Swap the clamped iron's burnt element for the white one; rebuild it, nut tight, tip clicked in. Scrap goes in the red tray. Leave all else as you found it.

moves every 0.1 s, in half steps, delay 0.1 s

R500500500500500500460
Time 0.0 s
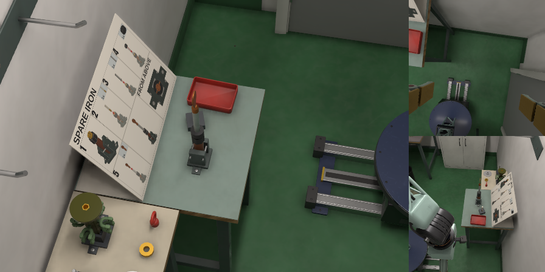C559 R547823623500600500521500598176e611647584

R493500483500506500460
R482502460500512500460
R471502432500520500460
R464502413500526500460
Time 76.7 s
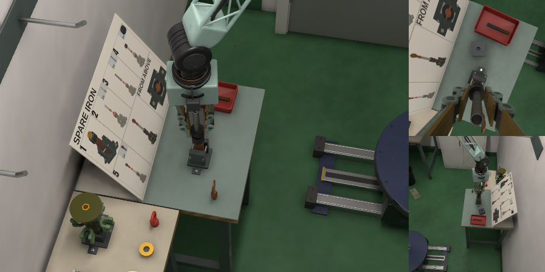C559 R484879482500600500600500494034e552700500

R500500500500582500500
R500500500500582500500
R500500500500582500500
R500500500500582500500
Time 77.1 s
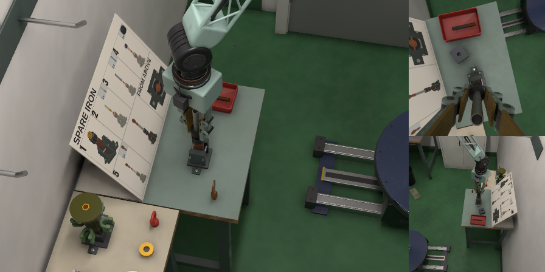C559 R484879482500600500583500444034e552700500

R500500500500574500500
R500500500498546501500
hold
hold
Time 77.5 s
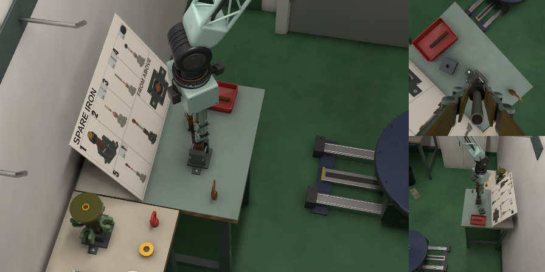C559 R484879482500600500544500410034e552700500

R500500500500500500510
R500500500500500500509
hold
hold
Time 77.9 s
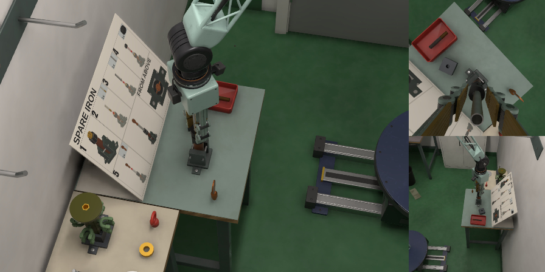C559 R484879482500600500544500410043e552700500

hold
R500500500500478500500
R500500500500444500500
R500500500500424500500
R500500500500418500500
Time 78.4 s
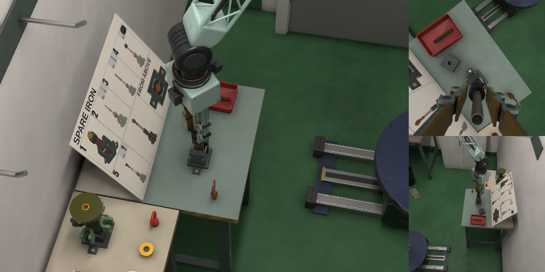C559 R484879482500600500561500420043e552700501

R500500500500418500500
R500500500500418500500
R500500500500418500500
R500500500500418500500
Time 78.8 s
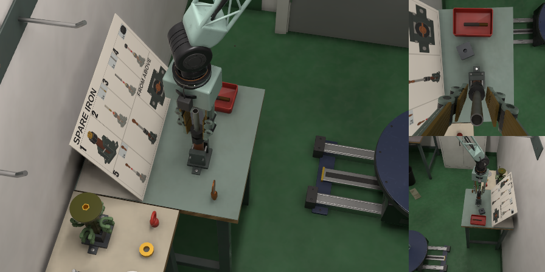C559 R484879482500600500595500470043e552700501

R500500500500418500500
R500500500500418500500
R500500500500418500500
R500500500500418500500
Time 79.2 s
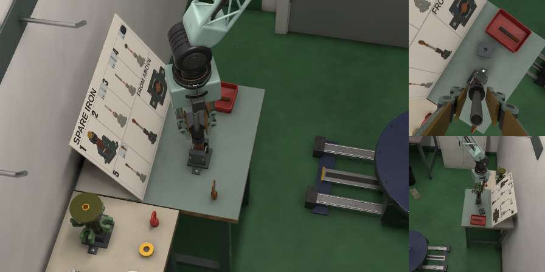C559 R484879482500600500595500531043e552700501

R500500500500418500500
R500500500500418500500
R500500500500418500500
R500500500500418500500
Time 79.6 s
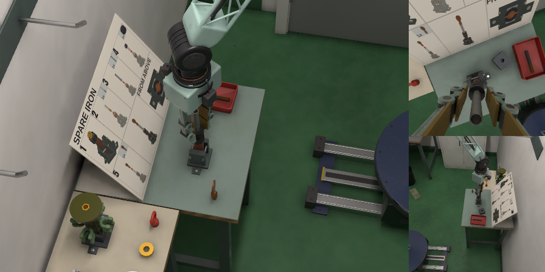C559 R484879482500600500560500580043e552700501

R500500500500418500500
R500500500500420500500
R500500500500418500500
R500500500500418500500
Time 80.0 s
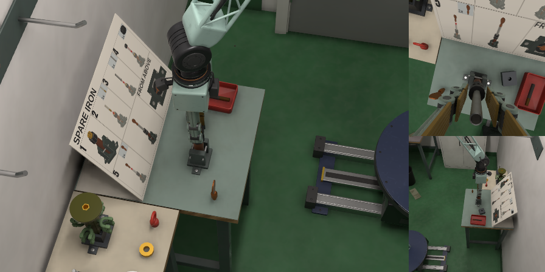C559 R484879482500600500503500600043e552700501

R500500500501418502500
R500500500501418502500
R500498500500418500500
R500500500500420500500
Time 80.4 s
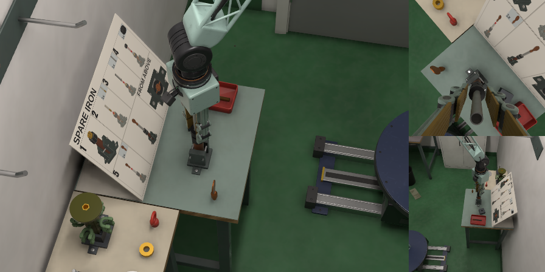C559 R484879481500600500444500583043e552700501

R500500500500418500500
R500500500500418500500
R500500500500418500500
R500500500500418500500
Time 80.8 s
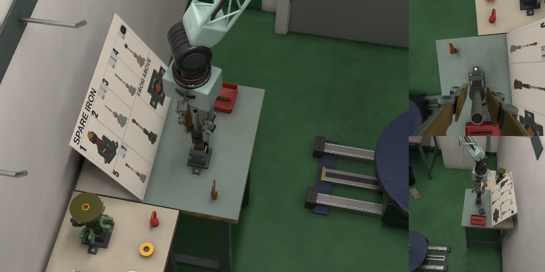C559 R484879481500600500407500535043e552700501

R500500500500418500500
R500500500500420500500
R500500500500420500500
R500500500500418500500
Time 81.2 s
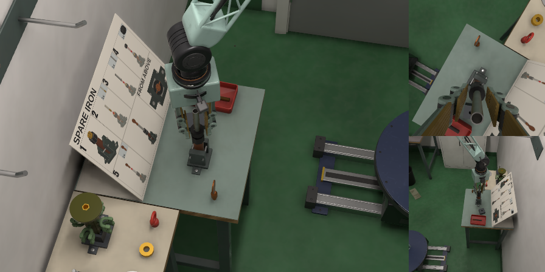C559 R484879482500600500403500475043e552700501

R500500500501418502500
R500500500501424502500
R500500500500452500500
hold
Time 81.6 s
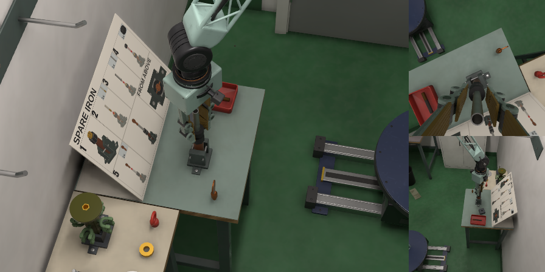C559 R484879481500600500434500425043e553700500

hold
hold
R500498500500500500481
hold
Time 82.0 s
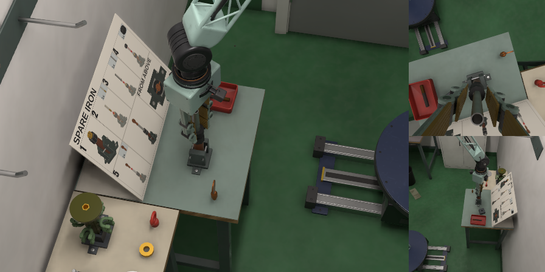C559 R484879482500600500440500420043e552700500

hold
hold
hold
hold
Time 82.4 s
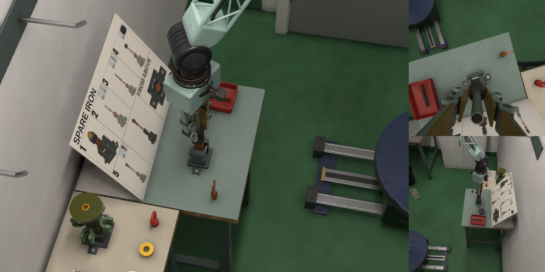C559 R484878481500600500440500420034e552700500

R500502500500506500500
R500502500500534500500
R500502500500566500500
R500502500500580500500
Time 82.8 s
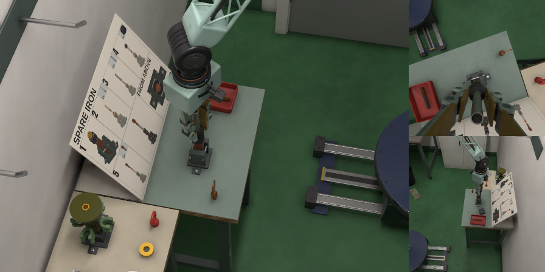C559 R484878481500600500432500427034e552700500

R500502500500582500500
R500502500500582500500
R500502500500582500500
R500502500500582500500
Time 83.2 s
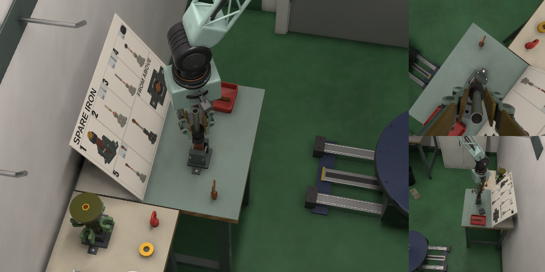C559 R484878481500600500404500471034e552700500

R500502500500582500500
R500502500500582500500
R500502500500582500500
R500502500500582500500
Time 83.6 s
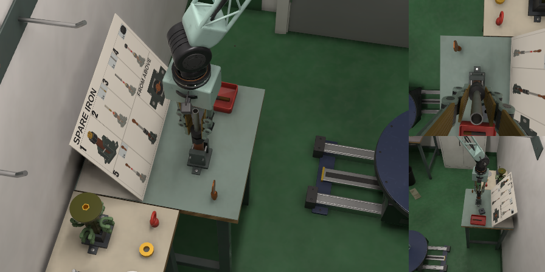C559 R484879481500600500408500539034e552700500

R500502500500582500500
R500502500500582500500
R500502500500582500500
R500502500500582500500
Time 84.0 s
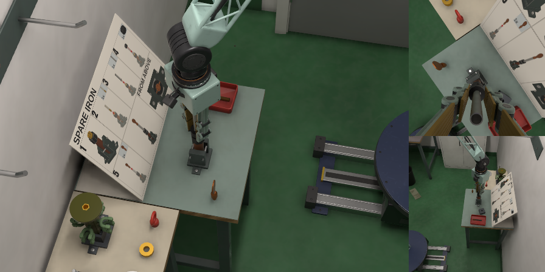C559 R484879481500600500447500585034e552700500

R500502500500582500500
R500502500500582500500
R502502499500582500500
R502502499500582500500
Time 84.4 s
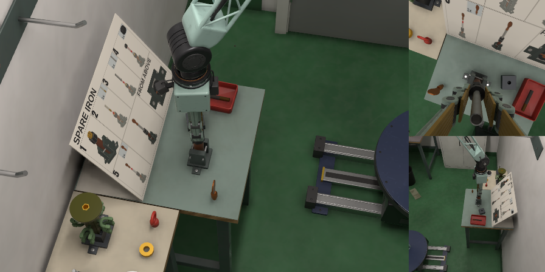C559 R484879482500600500506500600034e552700500

R502502499500580500500
R500502500500582500500
R500502500500582500500
R500502500500582500500
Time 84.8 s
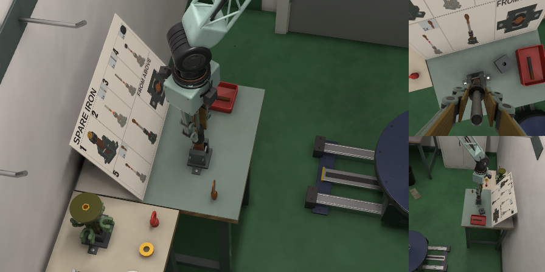C559 R484879482500600500563500578034e552700500

R502502499500582500500
R502502499500582500500
R502502499500582500500
R500502500500582500500
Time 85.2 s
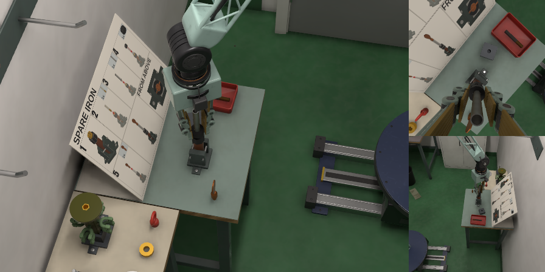C559 R484879482500600500596500527034e552700500

R500502500500582500500
R500502500500582500500
R499502498500582500500
R499502498500582500500
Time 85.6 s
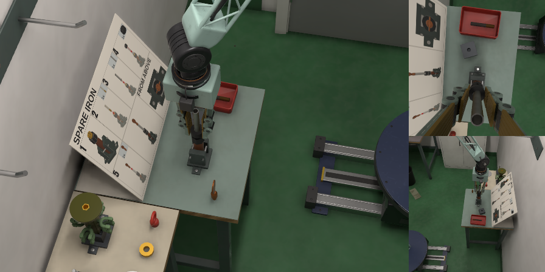C559 R484879482500600500594500467034e552700500

R500502500500582500500
R500502500500582500500
R500502500500566500500
R499502498500534500500
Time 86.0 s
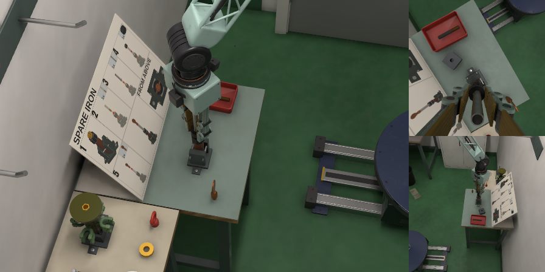C559 R484879482500600500558500418034e552700500

hold
hold
R500500500500500500510
R500500500500500500509
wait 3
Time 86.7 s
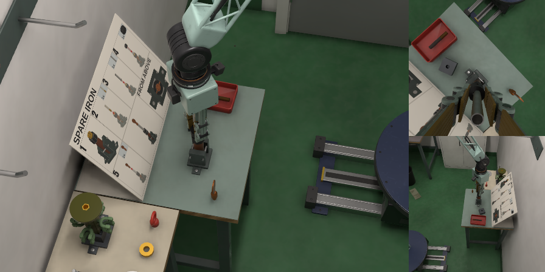C559 R484879482500600500544500410034e552700500

hold
hold
hold
R500500500500496500500
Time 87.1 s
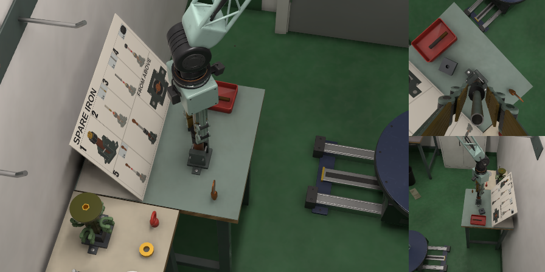C559 R484879482500600500544500410043e552700500

R500500500500468500500
R500500500500436500500
R500500500500420500500
R500500500500416500500
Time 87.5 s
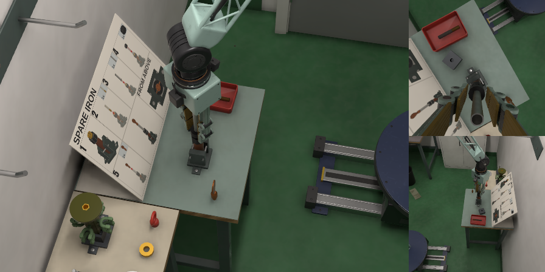C559 R484879482500600500570500429043e552700500

R500500500500416500500
R500502500500418500500
R500502500500418500500
R500500500500418500500
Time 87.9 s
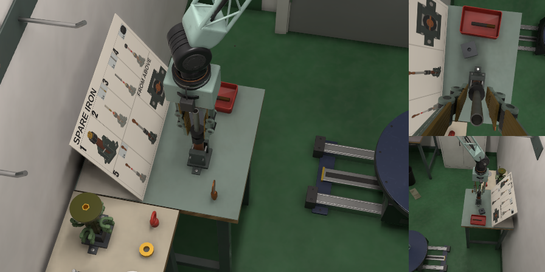C559 R484879482500600500599500483043e552700500

R500498500500416500500
R500500500500416500500
R500502500500418500500
R500500500500418500500
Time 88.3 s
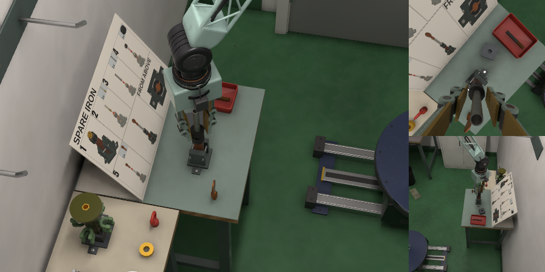C559 R484879481500600500590500544043e552700500

R500500500500418500500
R500500500500418500500
R500500500500418500500
R500500500500416500500
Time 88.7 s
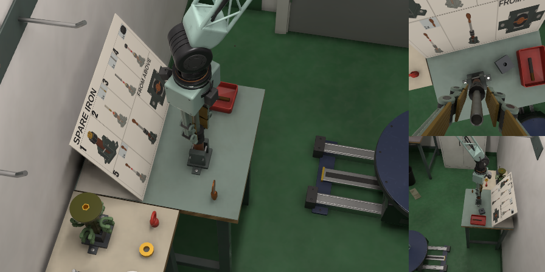C559 R484879481500600500548500588043e552700500

R500500500500416500500
R498500501500418500500
R500500500500418500500
R500500500500418500500
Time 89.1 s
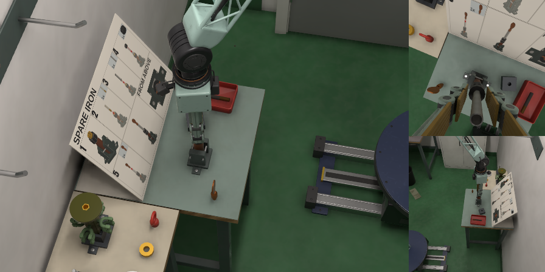C559 R484879482500600500487500599043e552700500

R500500500500416500500
R500500500500416500500
R500500500500418500500
R500500500500418500500
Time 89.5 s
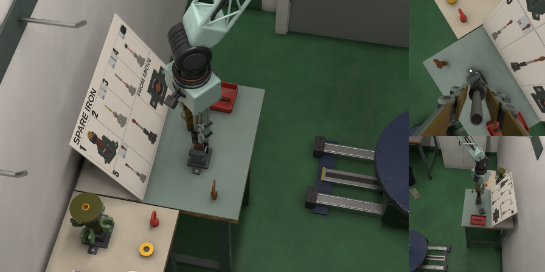C559 R484879481500600500431500573043e552700501

R500500500500418500500
R500500500500418500500
R500502500500418500500
R500500500500416500500
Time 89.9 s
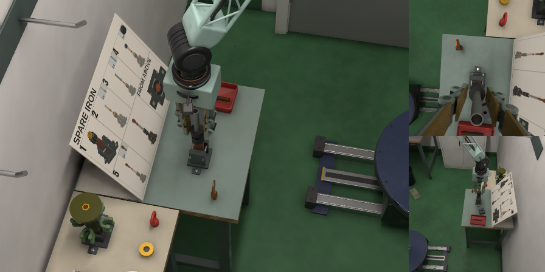C559 R484879481500600500402500520043e552700501

R500500500500416500500
R500500500501418502500
R500500500501418502500
R500500500500418500500
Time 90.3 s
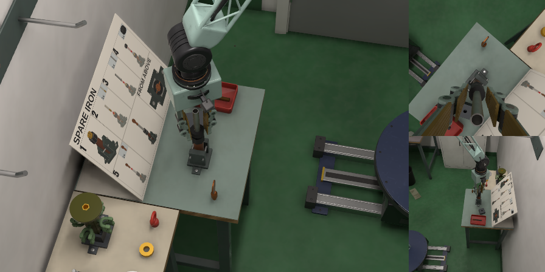C559 R484879481500600500409500459043e552700500

R500500500500418500500
R500500500500430500500
R500500500500462500500
hold
